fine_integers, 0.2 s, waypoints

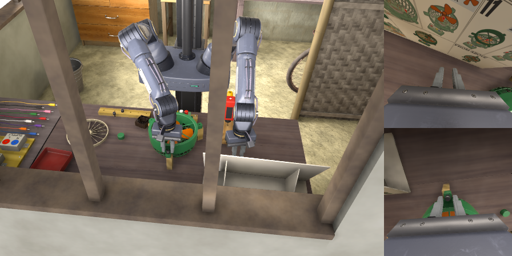R 605 -4 113, 0 -1 -100, -2 -100 1, 24. L 583 279 92, 0 0 -100, 26 -97 0, 20. Base. Camera 1511 174 1085, -73 -7 -68, -10 99 1
60477,-410,11263,31358,-390,19,2445,58283,27880,9205,-31143,-4107,-24,2030,0,0,0

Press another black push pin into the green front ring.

60373,-519,13381,31420,-363,-22,2445,58221,27919,9177,-31149,-3972,15,2030,8,3,1
